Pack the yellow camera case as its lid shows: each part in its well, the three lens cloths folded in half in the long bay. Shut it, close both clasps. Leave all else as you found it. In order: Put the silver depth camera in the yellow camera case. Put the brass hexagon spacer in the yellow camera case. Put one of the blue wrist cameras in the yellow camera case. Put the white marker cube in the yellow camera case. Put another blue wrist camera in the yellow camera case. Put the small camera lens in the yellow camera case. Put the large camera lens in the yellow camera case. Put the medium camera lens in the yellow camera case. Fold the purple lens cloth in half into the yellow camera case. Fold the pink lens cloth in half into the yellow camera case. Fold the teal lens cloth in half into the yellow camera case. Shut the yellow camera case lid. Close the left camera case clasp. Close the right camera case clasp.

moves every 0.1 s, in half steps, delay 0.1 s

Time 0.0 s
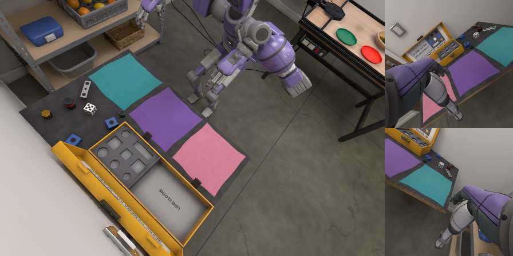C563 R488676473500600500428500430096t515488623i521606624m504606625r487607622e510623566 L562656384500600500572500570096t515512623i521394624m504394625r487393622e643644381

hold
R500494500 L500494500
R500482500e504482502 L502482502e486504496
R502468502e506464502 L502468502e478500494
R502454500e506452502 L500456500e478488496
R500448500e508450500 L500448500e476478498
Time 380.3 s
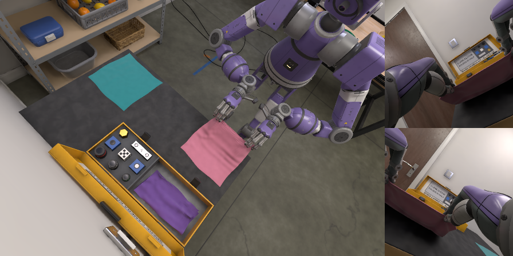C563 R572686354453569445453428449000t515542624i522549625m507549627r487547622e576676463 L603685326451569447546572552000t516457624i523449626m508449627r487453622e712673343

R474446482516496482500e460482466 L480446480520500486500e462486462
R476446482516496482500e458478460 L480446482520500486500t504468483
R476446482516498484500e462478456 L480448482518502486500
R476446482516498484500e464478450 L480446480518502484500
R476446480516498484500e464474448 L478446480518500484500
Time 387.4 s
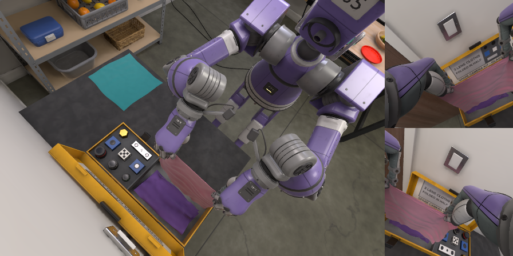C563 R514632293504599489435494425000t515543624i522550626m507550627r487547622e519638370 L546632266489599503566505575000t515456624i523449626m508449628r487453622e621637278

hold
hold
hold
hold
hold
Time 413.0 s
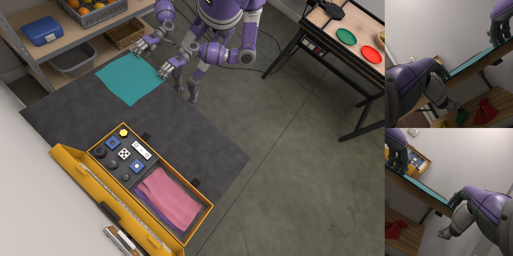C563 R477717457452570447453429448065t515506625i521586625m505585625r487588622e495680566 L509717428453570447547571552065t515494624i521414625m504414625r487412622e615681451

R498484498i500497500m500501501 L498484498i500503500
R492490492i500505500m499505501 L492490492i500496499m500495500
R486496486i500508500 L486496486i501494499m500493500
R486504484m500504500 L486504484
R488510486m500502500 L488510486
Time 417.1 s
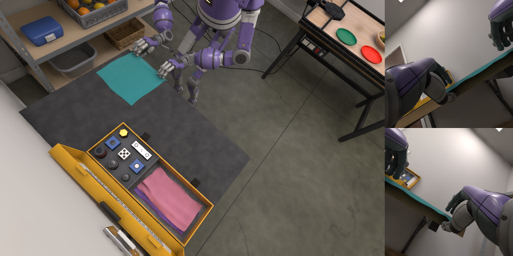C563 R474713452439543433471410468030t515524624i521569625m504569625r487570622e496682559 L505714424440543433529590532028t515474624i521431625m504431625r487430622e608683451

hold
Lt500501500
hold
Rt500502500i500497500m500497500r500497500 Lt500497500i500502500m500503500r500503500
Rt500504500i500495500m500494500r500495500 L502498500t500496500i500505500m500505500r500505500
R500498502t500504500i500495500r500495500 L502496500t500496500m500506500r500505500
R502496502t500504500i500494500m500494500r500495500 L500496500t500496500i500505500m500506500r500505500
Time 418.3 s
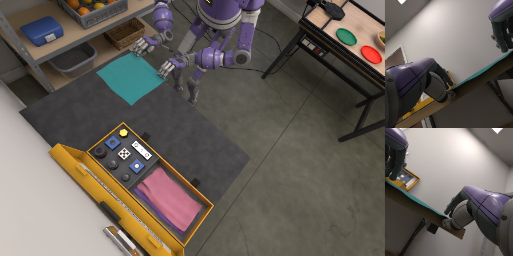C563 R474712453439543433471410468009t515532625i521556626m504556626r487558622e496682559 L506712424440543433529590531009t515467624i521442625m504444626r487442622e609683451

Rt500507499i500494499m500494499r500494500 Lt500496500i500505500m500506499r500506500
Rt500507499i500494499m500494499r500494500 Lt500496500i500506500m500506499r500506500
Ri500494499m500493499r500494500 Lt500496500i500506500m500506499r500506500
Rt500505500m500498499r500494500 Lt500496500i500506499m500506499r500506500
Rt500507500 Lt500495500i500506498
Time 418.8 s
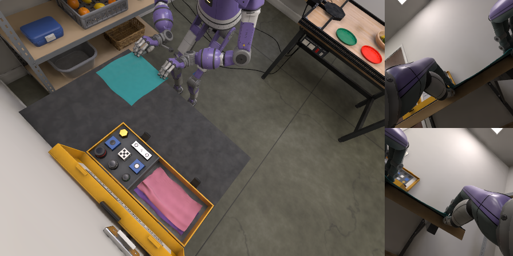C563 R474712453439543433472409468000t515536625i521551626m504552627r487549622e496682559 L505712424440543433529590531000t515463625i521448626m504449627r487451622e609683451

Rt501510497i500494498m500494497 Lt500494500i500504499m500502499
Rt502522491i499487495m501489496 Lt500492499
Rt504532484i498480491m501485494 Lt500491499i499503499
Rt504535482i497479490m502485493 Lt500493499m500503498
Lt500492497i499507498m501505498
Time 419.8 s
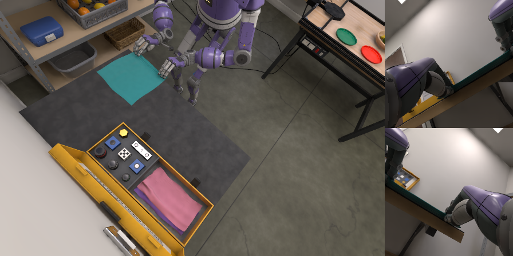C563 R474708452440545434470411467000t515542624i522549625m502546625r487547622e495682561 L505708424440544434529590533000t513457624i522449626m503451626r487453622e610682450

R492454492510500490500e488490514 L494456488510500490500i497521490
R490452490512500490500e488490510 L492454488512500488500
R488454490512500490500e490494506 L492454488512500488500
R490460492510500490500e492496502 L492460490510500490500
R494468494508500494500 L494470492508500494500
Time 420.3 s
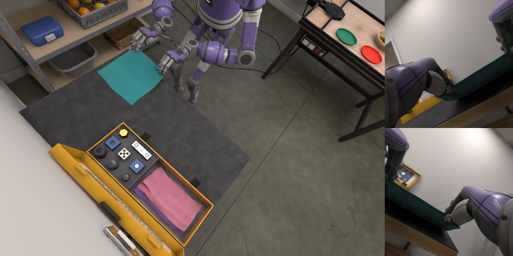C563 R472698450445556438462417459000t515542624i522550625m502546625r487547622e493680564 L503698422444556439537583541000t513456624i522450626m503450626r487453622e613680449

R494478496504500496500 L496478494504500496500
R496490498502500498500
hold
hold
hold
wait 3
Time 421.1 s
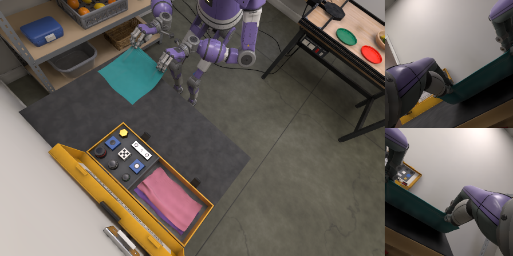C563 R472694450446559440460419456000t515542624i522550625m502546625r487547622e492679564 L502694421445559440539581544000t513456624i522451625m503450626r487453622e613680448

hold
hold
hold
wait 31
R496492498502500498500 L500492496504500498500
R494482494506500494500 L496482494506500494500
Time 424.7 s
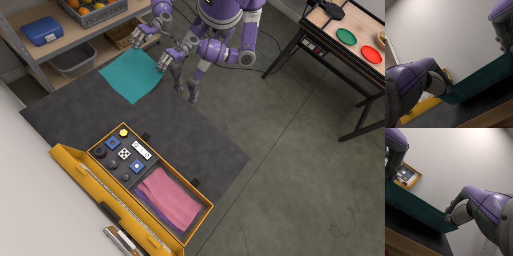C563 R472694450446559440460420456000t515543624i522550625m502546625r487547622e492679563 L502694421445559441539581544000t513456624i522451625m503450626r487453622e613680447

R490468490510500490500 L494468490510500492500
R488458488512500488500 L492458486514500490500
R486452488512500486500 L490452482516500488500e480492468
R486448486514500484500 L488450482518502486500
R486448486516498484500 L488448482518502486500
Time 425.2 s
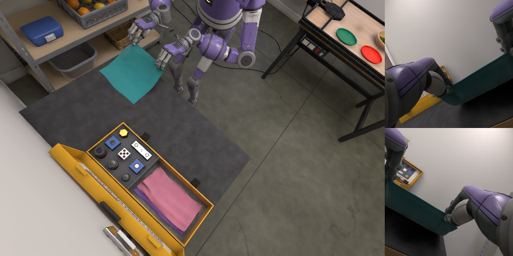C563 R470686447452569445453427450000t515543624i522550625m502546625r487547622e488679560 L501686419450569447545573552000t513456624i522451625m503450627r487453622e610679444

R486448484516498484500e456488454 L488448482518500486500
R484448486516500482500 L488448484518500486500
R484446484516500482500 L486446484518502486500
R486448484516498484500 L488448482518502486500
R486448484514498484500 L488448482516500486500
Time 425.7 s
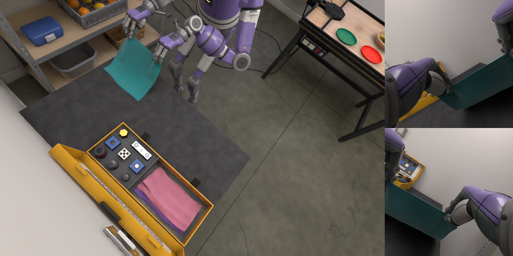C563 R466671443466583456443445439000t515543623i522550626m502546625r487547622e477676544 L497672415460583462555555563000t513456624i522451625m503449627r487453622e596676432

R484448484514500484500 L486448482516500488500e438476460
R484446482514500484500 L486446480518500488500
R484446482514498484500e466466430 L486448480518502486500
R482444482514498484500e468460432 L486444480516502486500
R482446482514498486500t504529485e474458430 L484446480516500488500
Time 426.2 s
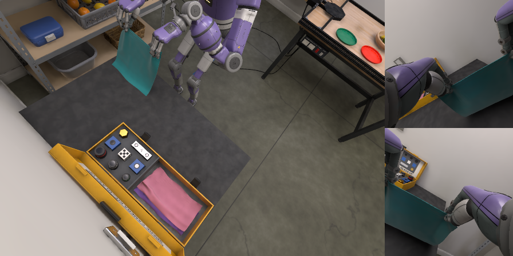C563 R463658439480592467437462432000t515543623i522550626m502546625r487547622e469668526 L494658411470592476561538569000t513455624i522451625m503449627r487453622e579668423

R482446480514500486500e478456432 L484446480516500488500
R484448480514500484500e480454434 L486446478516500488500
R484446480514500484500 L486444478516500488500
R484448482514498486500 L484448480516502488500
R482446482512498486500 L484448480516502488500
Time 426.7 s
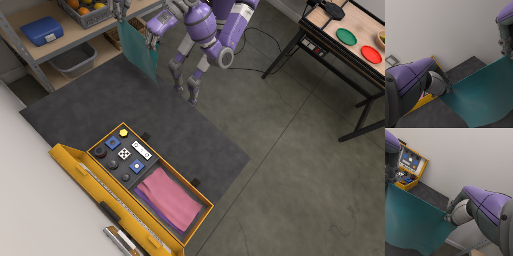C563 R460645434492597479434479428000t515544623i522550626m502546625r487547622e464659511 L490645406479597489564522573000t513455624i522450625m503449627r487453622e566659418

R484450482512498486500e480438458 L486450482516500488500e460440478
R486454484512500488500e474434470 L488454482514500490500e470438476
R488464488508500490500e478444482 L490464486510500492500e484448478
R492474492506500492500e484462490 L492476490508500494500e494460480
R494486496e492480496 L496486494e500476488
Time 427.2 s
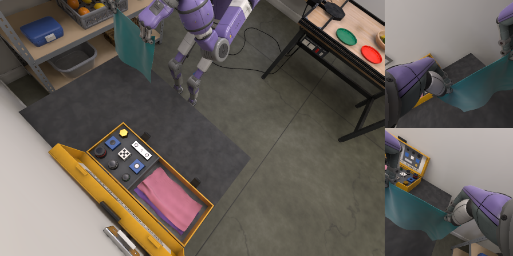C563 R456633430504599489433494426000t515544623i522551626m502546625r487547622e459643501 L487633402489599503567505574000t513455624i522450625m503449627r487453622e556644412

hold
R500500500
hold
hold
B501501500
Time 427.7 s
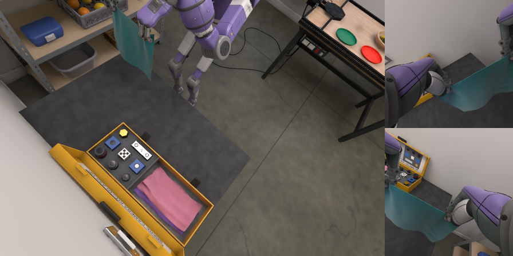C563 R456631430505599490433496426000t515544623i522551626m502546625r487547622e459640500 L487631402490599504566503575000t513455624i522450626m503449627r487453622e556641411

B502503500
B503506500
B504509500
B505511500
B506514500
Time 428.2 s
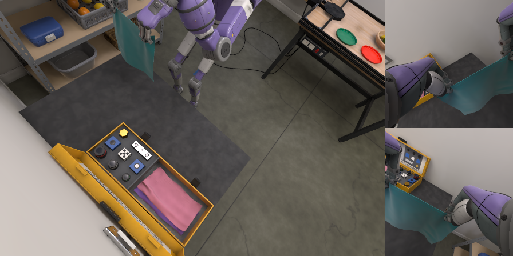C563 R457631427505599490433496426000t515544623i522551626m502546625r487547622e460641497 L488631399490599504566503575000t513455624i522450626m503449627r487453622e558641407

B507517501
B509519501
B510521500
B511523500
B512526500
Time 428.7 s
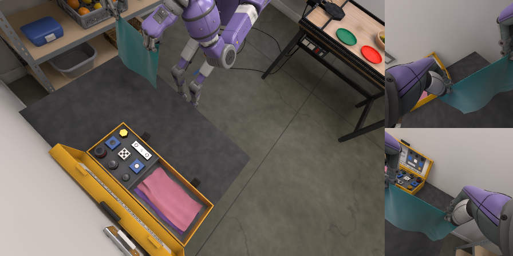C563 R461631417505599490433496426000t515544623i522551626m502546625r487547622e464641486 L492631389490599504566503575000t513455624i522450626m503449627r487453622e562641396

B513528501
B514529501
B515532501
B515533500
B516534500
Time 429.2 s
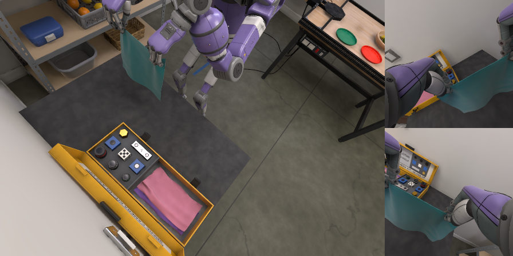C563 R468631400505599490433496426000t515544623i522551626m502546625r487547622e471641469 L499631372490599504566503575000t513455624i522450626m503449627r487453622e569641380

B517536501
B518538501
B518538501
B518538500
B518539500
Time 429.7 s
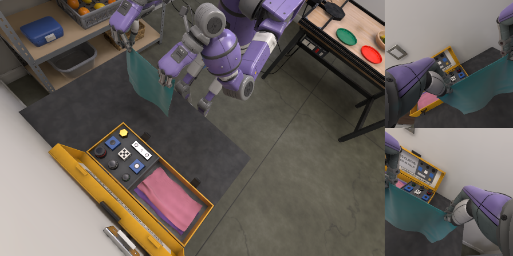C563 R476631381505599490433496425000t515544623i522551626m502546625r487547622e478641453 L507631354490599504566503575000t513455624i522450626m503449627r487453622e576641364

B519541501
B518540501
B519541501
B519541500
B519541501
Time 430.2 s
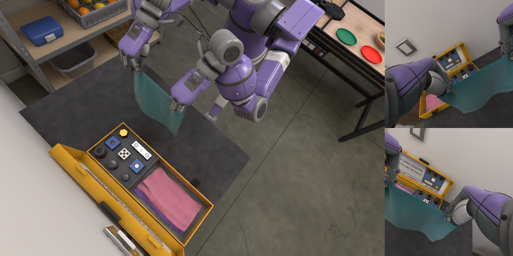C563 R485631360505599490434496425000t515544623i522551626m502546625r487547622e487641431 L516631332490599504566503575000t513455624i522450626m503449627r487453622e586641342

B519540501
B519540501
B518539500
B518539500
B517536501
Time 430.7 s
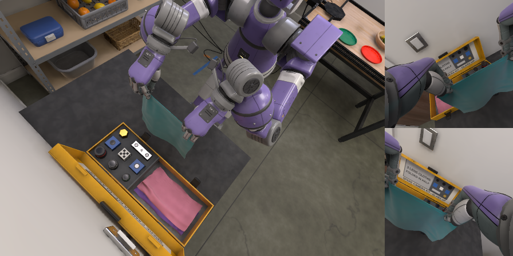C563 R496631336505599490434496425000t515544623i522551626m502546625r487547622e498641404 L527631308490599504566503575000t513455624i522450626m503449627r487453622e597641316

B517535501
B516534501
B515533500
B514530500
B513528500
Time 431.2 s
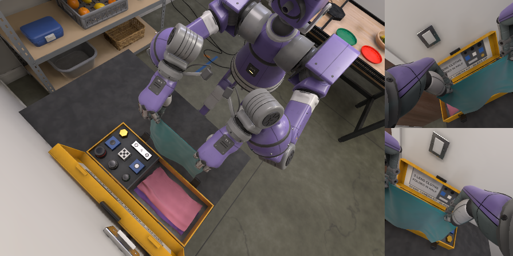C563 R504631316505599490434496425000t515544623i522551626m502546625r487547622e506641386 L535631289490599504566503575000t513455624i522450626m503449627r487453622e605641297

B512526501
B511525501
B511523501
R500500500 B510521500
B509518500
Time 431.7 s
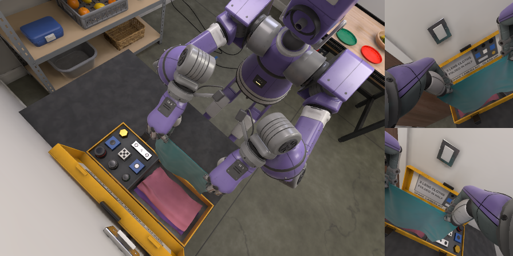C563 R510631303505599490434496425000t515544623i522551626m502546625r487547622e512641372 L541631275490599504565503576000t513455624i522450626m503449627r487453622e611641284

B507515500
B506512500
B505510500
B503508500
B502505500
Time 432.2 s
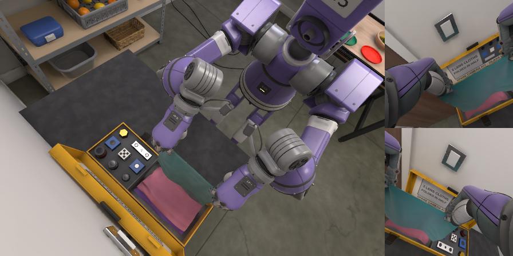C563 R513631295505599490434496425000t515544623i522551626m502546625r487547622e515641366 L544631268490599504565503576000t513455624i522450626m503449627r487453622e614641278

hold
hold
hold
hold
hold
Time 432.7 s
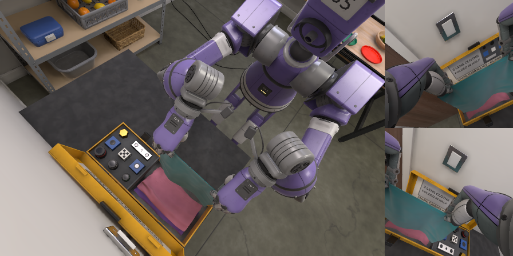C563 R513631295505599490434496425000t515544623i522551626m502546625r487547622e515641366 L544631267490599504565503576000t513455624i522450626m503449627r487453622e614641277

hold
hold
hold
R500500500 L500500500
hold
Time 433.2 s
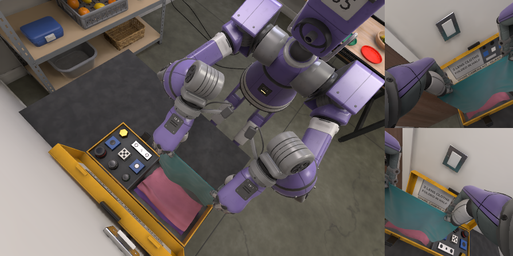C563 R513631295505599490434496425000t515544623i522551626m502546625r487547622e515641366 L544631267490599504565503576000t513455624i522450626m503449627r487453622e614641277

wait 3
R500504500 L502504500
R502510500e494500510 L502510498e514500494
R502518498e490500516 L502518498e522502490
R502524498e490502518 L504524498e524504490
R504528498502500498500e490504518 L504528498e526506490
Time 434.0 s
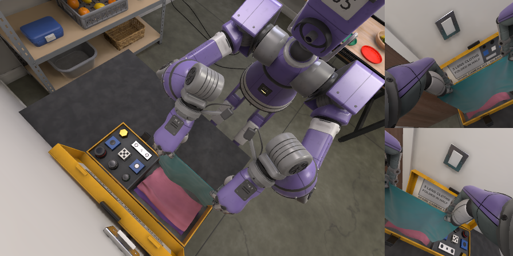C563 R514634294505599490434496425000t515544623i522551626m502546625r487547622e513641368 L545634267490599504565503576000t513455624i522450626m503449627r487453622e618642276

R504528498e488498520 L504528498502500500500e530500488
R504530498502498498500e486496524 L506530498e532498486
R502530498e486496522 L506530496e532496488
R502530498e494502516 L504530496502500498500e522502494
R500528496502500498500 L502528496
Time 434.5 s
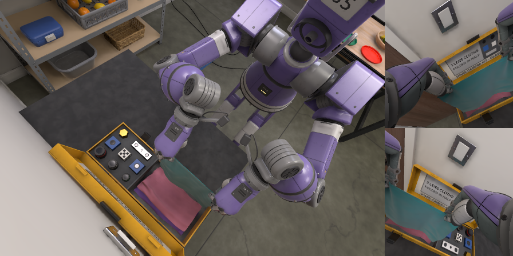C563 R514642294506599492435498424000t515544623i522551626m502546625r487547622e510641374 L546642266491599505565503576000t513455624i522450626m503449627r487453622e625642273

R498528494 L498528494502500498500
R494526490502500498500 L494526490502500498500
R488522488502500498500 L488520486
R484518484 L484518484
R484518482 L484518482
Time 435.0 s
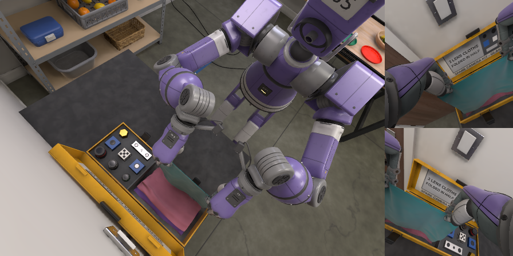C563 R513648292508599493435500424000t515544623i522551626m502546625r487547622e511643374 L545648264492599506566501576000t513455624i522450626m503449627r487453622e626644274

R484518484 L486520482
R486520484 L486520484
R486522486 L488522486
R486522486 L488522484
R486522484 L488522484
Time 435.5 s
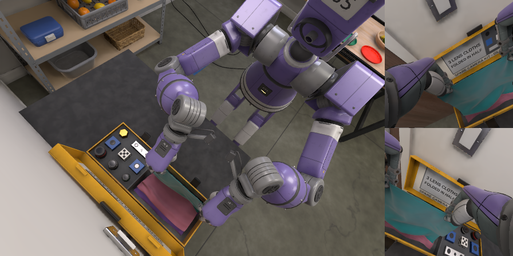C563 R509654287508599494435500424000t515544623i522551626m502546625r487547622e512644373 L540654260492599506566500576000t513455624i522450626m503449627r487453622e625645275

R486522484 L486520484
R486522486 L486522484
R486522486 L488522484
R486522486 L488522484
R486522484 L488522484
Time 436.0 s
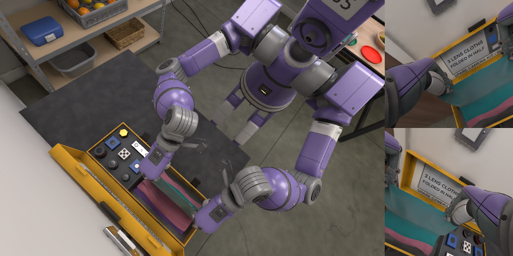C563 R506660283508599494435500424000t515544623i522551626m502546625r487547622e514645372 L537660255492599506566500576000t513455624i522450626m503449627r487453622e624647276

R486522484e510510492 L488522486e490510508
R486522486 L486522486
R486522486 L486522484
R486520486 L486520484
R486522484 L488522484
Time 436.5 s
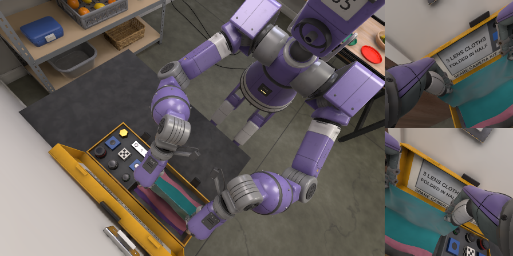C563 R502666278508599494435500424000t515544623i522551626m502546625r487547622e516647370 L533666251492599506566500576000t513455624i522450626m503449627r487453622e621648278

R486522486 L488522484
R486522484 L488522484
R486522484 L488522484
R486520486 L486522484
R486522486 L488522486
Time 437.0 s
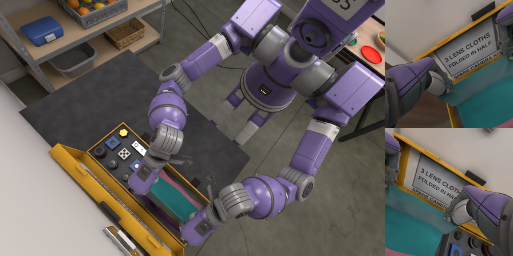C563 R499671275508599494435501424000t515544623i522551626m502546625r487547622e517647368 L530671248492599507566500576000t513455624i522450626m503449627r487453622e620648279

R488522486 L488522486
R490522488 L490522486
R490520490 L492520488
R492518494 L494516492
R494512496 L496512494
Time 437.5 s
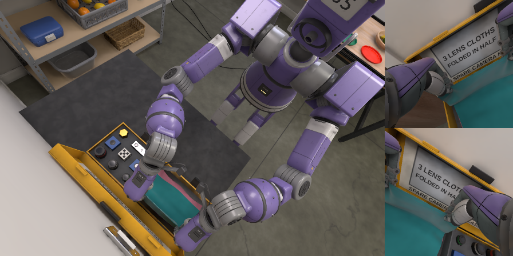C563 R495677271508599494435500424000t515544623i522551626m502546625r487547622e519647365 L527677244492599506566500576000t513455624i522450626m503449627r487453622e617649280

hold
R498502498 L500502500
L500500500
R500500500
hold
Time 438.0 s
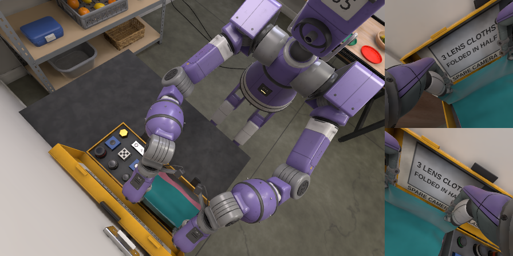C563 R495679270508599493435500424000t515544623i522551626m502546625r487547622e519647365 L526679243492599506566501576000t513455624i522450626m503449627r487453622e616649280

hold
R502504504 L502504502502500500500
R504508506 L504508506
R506514510 L508514510502500498500
R508516512502500498500 L510516512502500498500
R510518512 L512520512504500496500
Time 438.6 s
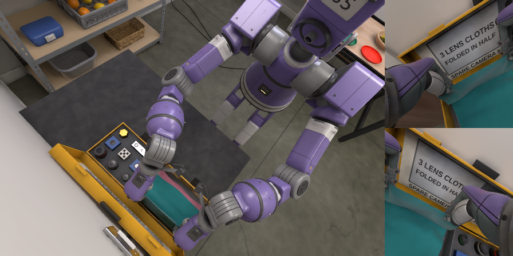C563 R496681272508599494434501424000t515544623i522551626m502546625r487547622e519649366 L528681245492599508566499576000t513455624i522450626m503449627r487453622e618651281

R510520512502500496500 L512522512
R510522514504500496500 L512522514504500496500
R510522514504500496500 L512520514
R512522514504500496500 L512522514504500498500
R512522512504500496500 L512522514504500496500
